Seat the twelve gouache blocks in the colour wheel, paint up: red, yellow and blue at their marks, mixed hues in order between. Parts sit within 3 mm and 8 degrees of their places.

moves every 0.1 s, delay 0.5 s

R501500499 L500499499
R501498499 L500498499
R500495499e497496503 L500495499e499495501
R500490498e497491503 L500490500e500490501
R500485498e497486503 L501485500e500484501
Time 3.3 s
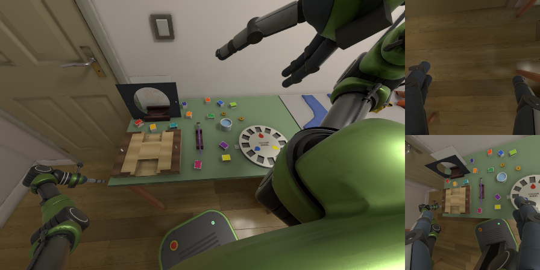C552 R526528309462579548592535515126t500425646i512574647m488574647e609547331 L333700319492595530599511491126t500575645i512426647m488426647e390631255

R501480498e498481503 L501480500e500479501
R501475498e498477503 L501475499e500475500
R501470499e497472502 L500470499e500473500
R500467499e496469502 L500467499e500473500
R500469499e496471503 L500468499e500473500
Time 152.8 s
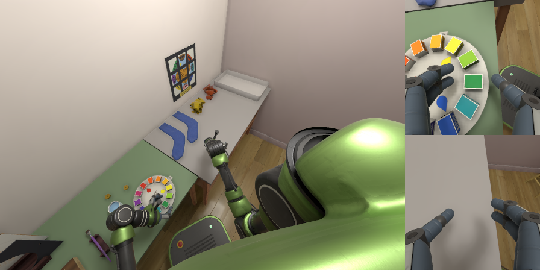C552 R529683373549571551583481448059t500461646i512538647m488538647e548658257 L451691287524578558578520441060t500539645i512462646m488462647e459652186

hold
hold
hold
hold
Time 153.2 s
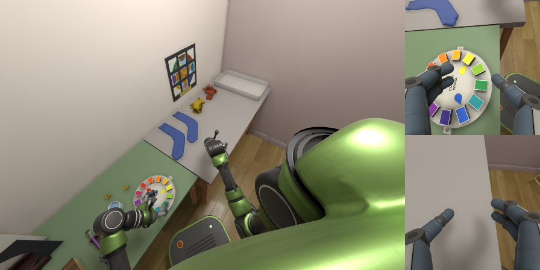C552 R528683373549571551583481448059t500461646i512538647m488538647e547658257 L449675288519573565582525448060t500539645i512462646m488462647e460652185

hold
hold
hold
hold
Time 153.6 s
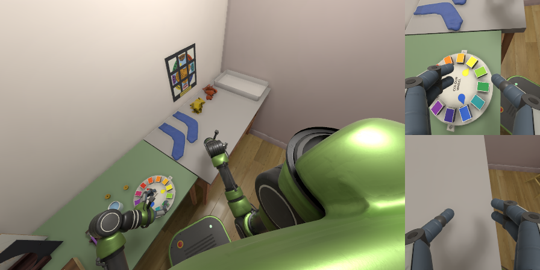C552 R529683373549571551583481448059t500461646i512538647m488538647e548658257 L449672288518572567583526450060t500539645i512462646m488462647e460652185

hold
hold
hold
hold
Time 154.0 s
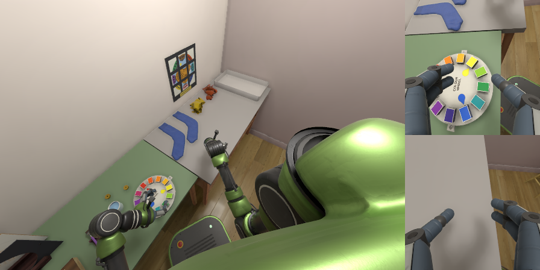C552 R529683373549571551583481448059t500461646i512538647m488538647e548658257 L449672288518572567583526450060t500539645i512462646m488462647e460652185

hold
hold
hold
hold
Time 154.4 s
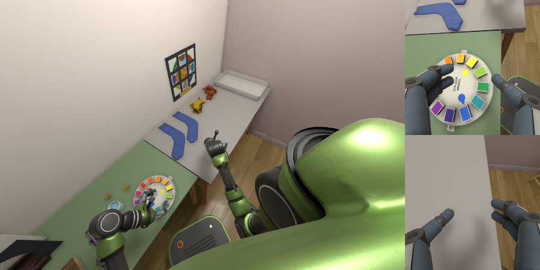C552 R529683373549571551583481448059t500461646i512538647m488538647e548658257 L449672288518572567583526450060t500539645i512462646m488462647e460652185

done
